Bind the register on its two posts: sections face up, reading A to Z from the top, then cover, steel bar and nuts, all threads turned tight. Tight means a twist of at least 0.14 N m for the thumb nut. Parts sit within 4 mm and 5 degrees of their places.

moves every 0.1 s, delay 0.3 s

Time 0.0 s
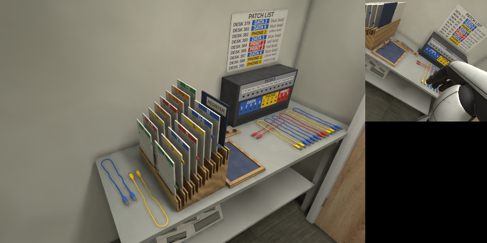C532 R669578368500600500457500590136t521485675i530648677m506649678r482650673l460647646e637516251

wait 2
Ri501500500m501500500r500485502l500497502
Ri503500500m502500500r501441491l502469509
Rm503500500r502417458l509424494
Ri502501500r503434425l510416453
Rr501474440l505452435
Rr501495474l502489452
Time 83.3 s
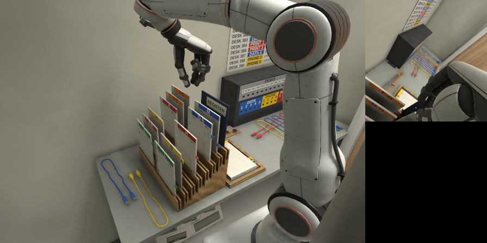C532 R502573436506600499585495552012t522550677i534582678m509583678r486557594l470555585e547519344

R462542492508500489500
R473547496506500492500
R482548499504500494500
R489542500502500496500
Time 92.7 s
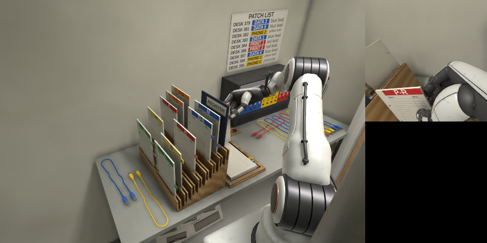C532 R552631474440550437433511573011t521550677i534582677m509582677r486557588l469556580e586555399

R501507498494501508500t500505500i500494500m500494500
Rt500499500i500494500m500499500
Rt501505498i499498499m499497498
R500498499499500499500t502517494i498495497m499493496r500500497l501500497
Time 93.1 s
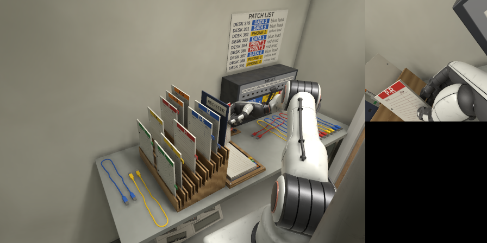C532 R553638473430518431432511573003t521554677i534579678m509579678r486557593l469556584e592576408

R503494499497501498500t503527489i498491495m499489494r500500496l501501496
R506491497495502495500t504529489i497488495m499487494r500500496
R510493494489503490500t503527489i497487495r500500496l501501496
R513498490483505485500r500500496
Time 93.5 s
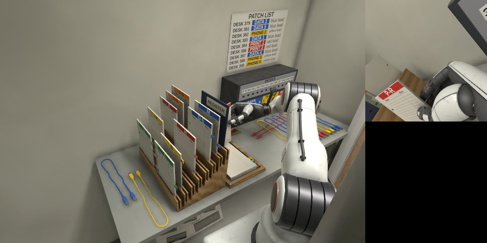C532 R554638473429517431432513573000t521556676i533577678m509577678r486557592l470556583e592578408

R514502488480506482500r500501496l501501497
R513503487479506481500r500501496l500501497
R511504486478506481500
R510504485478505481500r500501496l500501497
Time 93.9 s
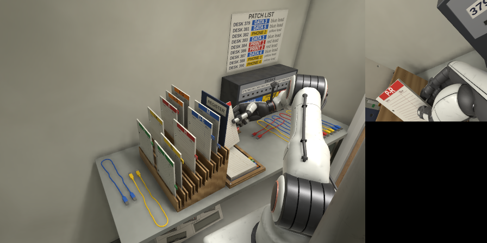C532 R559637471428516433442538572000t521557676i533577678m509577677r486557586l470557578e594570405

R509505485479505481500
R507505485479505481500r499501497l500501497
R507505484478505481500
R507506484478505481500r499502499
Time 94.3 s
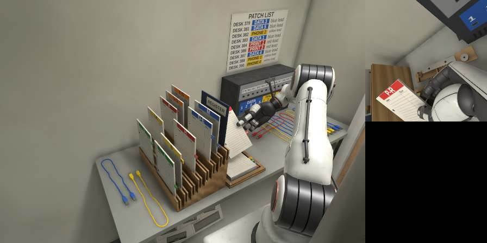C532 R564639465426515435465574557000t521557676i533577678m509577678r486559582l469558574e593561401

R507506485478505481500
R506505485479504482500
R505504487483503485500
R504503491488502489500
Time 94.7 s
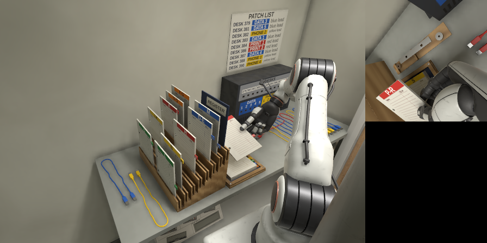C532 R567642459424516437494595531000t521557676i533577678m509577678r485560580l469559572e590556398

R502501495493501494500
hold
hold
hold
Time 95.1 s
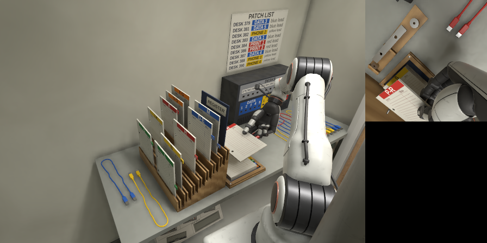C532 R570644455423518439517598508000t521557676i533577678m509577678r485561580l469559572e588555399

R499499498
R497496497500499502500
R494491496501499504500
R488492494500499506500
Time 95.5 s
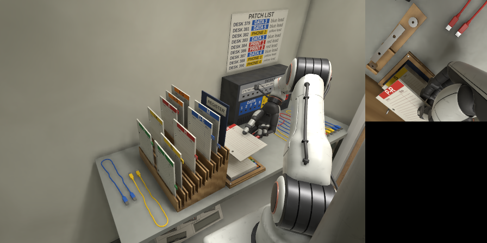C532 R570644455424518438517598508000t521557676i533577678m509577678r485561580l469559572e588555399

R482500491498500508500
R482508490497500508500
R488512492498500505500
R494512495499500502500
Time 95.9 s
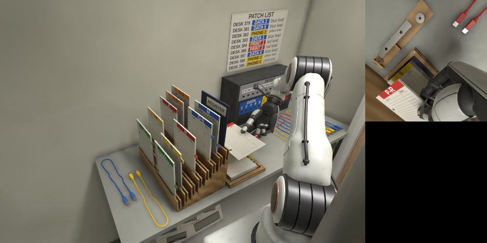C532 R565642452423511437509599507000t521557676i533577678m509577678r485561580l469559572e587555399

R497510497t502526490r500501499
R499508498
R500508499
R500507500
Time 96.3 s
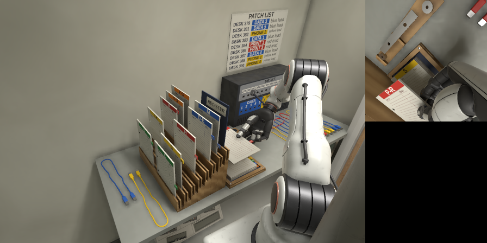C532 R562647450423506437504600505000t521557676i533577678m509577678r485561580l469559572e587557400

R501506500
R500504499
hold
hold
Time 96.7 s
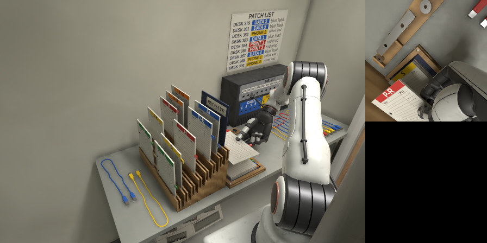C532 R562651451423506437504600505000t521557676i533577678m509577678r486561579l469559572e587559401

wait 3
R498499497
hold
hold
R498494499501500498500
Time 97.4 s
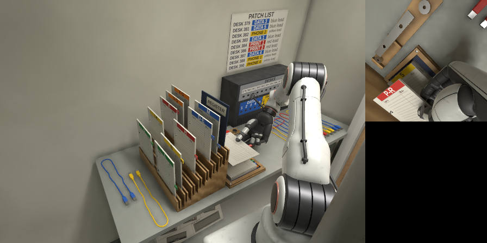C532 R562652451423506437504600505000t521557676i533577678m509577678r486561579l469559572e587560402

R498490499502500496500
R498492500502500495500
R498498500501499497500
R499503500501499499500
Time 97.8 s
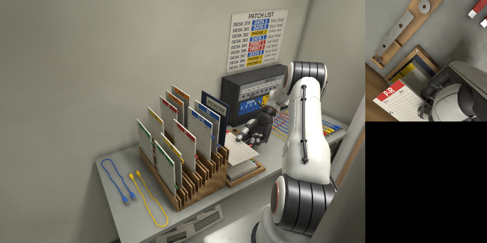C532 R562651450423507437505600506000t521557676i533577678m509577678r486561579l469559572e587558401

R500505499
R500503499
R500501499
hold
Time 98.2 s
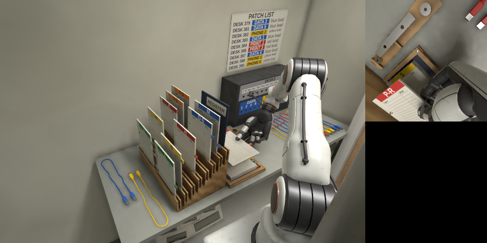C532 R562650451424512436509599508000t521557676i533577678m509577678r486561579l469559572e586556400

hold
hold
hold
hold
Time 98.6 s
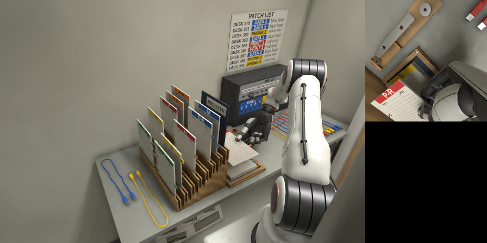C532 R562652451424512437509599508000t521557676i533577678m509577678r486561579l469559572e586557400

R500499499
hold
R500499499
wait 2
R499506497501500497500
R497513496503500493500
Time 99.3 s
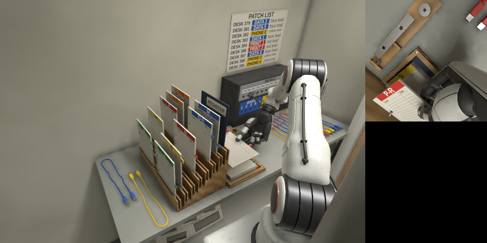C532 R562652451424512437509599508000t521557676i533577678m509577678r486561579l469559572e586557400

R496514495506500489500
R495510495507500487500t502519493i498490496m499490495
R494505495505500491500t500506498i499496499m500496498
Rt500499500i500500499m500500499
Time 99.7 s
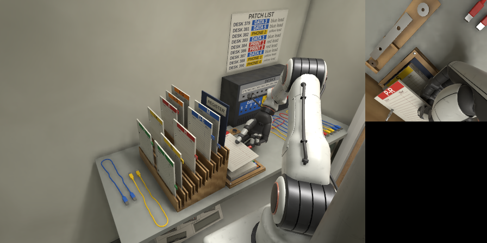C532 R562655451424517437514598510000t521557676i533577678m509577678r486561579l469559572e585555400

Rt500498500i500501499m500501499
Rt500499500i500502500m500502500
Rt500499500i500503501m500504501
R497501497t501498499i500503500m500507501
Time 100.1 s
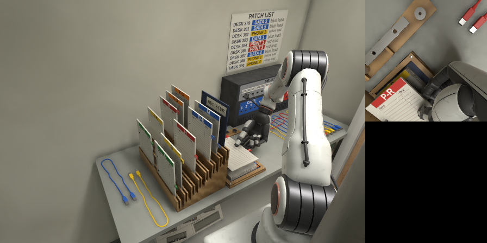C532 R562658450427531439526595517001t520555676i533578678m509577678r486561579l469559572e582550396

Ri500502500m500508502
Rm500509503
Rm501510503
Rm501511504r501500500l499500500
